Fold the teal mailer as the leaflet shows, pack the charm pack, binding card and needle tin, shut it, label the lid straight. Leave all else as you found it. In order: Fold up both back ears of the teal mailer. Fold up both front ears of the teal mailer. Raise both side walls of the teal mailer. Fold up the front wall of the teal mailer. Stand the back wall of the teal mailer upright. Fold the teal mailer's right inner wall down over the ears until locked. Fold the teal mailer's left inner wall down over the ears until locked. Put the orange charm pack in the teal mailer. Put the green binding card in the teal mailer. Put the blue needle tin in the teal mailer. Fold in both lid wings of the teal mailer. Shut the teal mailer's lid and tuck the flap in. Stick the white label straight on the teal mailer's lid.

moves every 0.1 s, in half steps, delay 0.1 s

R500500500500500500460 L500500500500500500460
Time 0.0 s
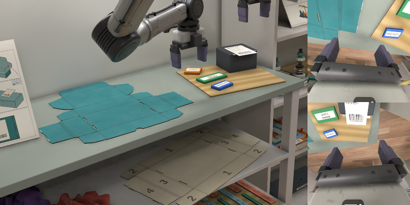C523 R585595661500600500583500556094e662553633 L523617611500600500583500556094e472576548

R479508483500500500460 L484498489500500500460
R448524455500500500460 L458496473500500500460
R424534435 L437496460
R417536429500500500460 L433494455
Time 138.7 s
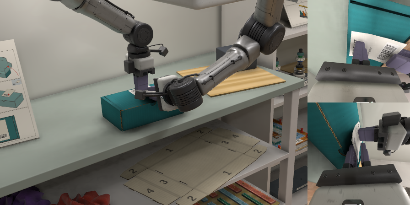C523 R495627576451526583487403523013e578590587 L484632596500600500550500414000e433536556

R545480465487500491500
R551472481482500488500e558500496
R555466493480500487500e568496500 L500508500500500500528
R556464499479500488500 L500498500
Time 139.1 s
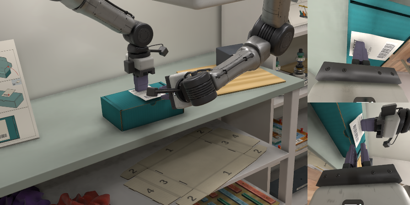C523 R505622570453538580481408533013e589590586 L484632595500600500550500414000e433536556

R550464500481500489500 L501484498
R532478500488500492500 L509472482
R510492499 L519470465502500501500
L525480452
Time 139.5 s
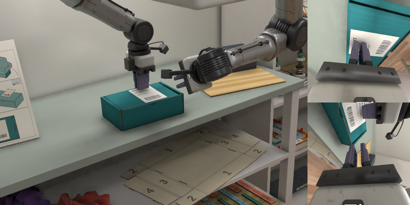C523 R514616569456550574474414543013e596588588 L485628593500600500550500413016e431533555

L527492453502500501500
L523514462502500501500
L515534474502500501500e514524500
L508540488e514524500
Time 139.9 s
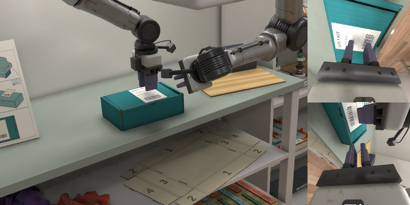C523 R514616569456550575474413543013e596588588 L490628584499600502550502414028e431535555

L502532497e507530493
L500518500e499522490
Le500516493
hold
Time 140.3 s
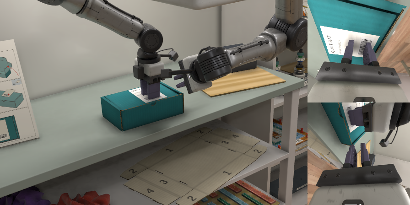C523 R514616569456550575474413543013e596588588 L491632583498600503550503414028e432538554

hold
R514490507500500500540 L498500499
R526480515500500500540 L498482499498500499540
R529476517500500500540 L498448499500500500540
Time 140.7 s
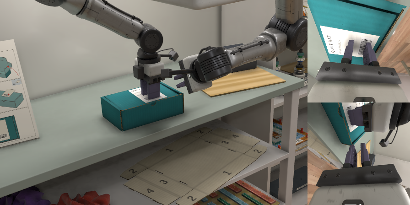C523 R516615570456550575474413543013e599587589 L491632583498600503550503414028e431538554

R527476518500500500540 L491420496500500500540
R528476516500500500540 L468422486500500500540
R528478516500500500540e536484507 L445438475500500500540e445440475
R528478516500500500540e543486497 L429452467498500499540
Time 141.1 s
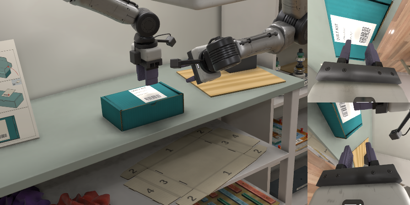C523 R522610574456550574474413543045e605583592 L486617581498600503550503414048e422526551

R528478516500500500540 L422464462497500501540
R528478516500500500536 L420470461499500502533
R526478515 L426474467500500500500
R516486508 L452484478
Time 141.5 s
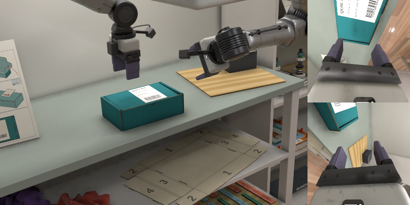C523 R528605577456550574474414543081e613579594 L470609573498600503550503414084e409517539

hold
hold
hold
L499500502
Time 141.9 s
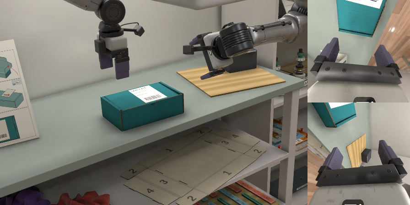C523 R529604578456550574474414543094e614579594 L466608572499600502550503414094e407516537

hold
hold
R500502500
R498502499
hold
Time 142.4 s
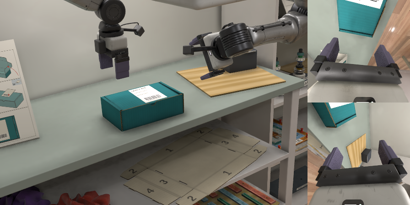C523 R529604578456550574474414543094e614579594 L466608572498600502550503414094e407516537

hold
hold
hold
hold
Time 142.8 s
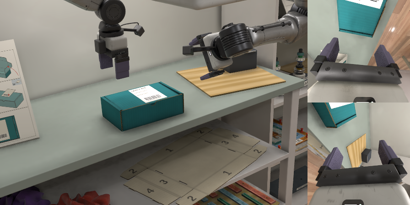C523 R529604578456550574474414543094e614579594 L466608572498600502550503414094e407516537

hold
hold
hold
hold
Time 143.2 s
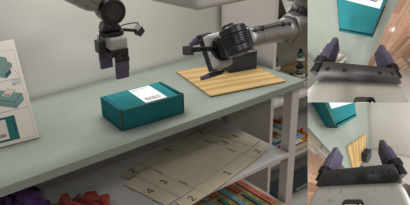C523 R529604578456550574474414543094e614579594 L466608572498600502550503414094e407516537

done
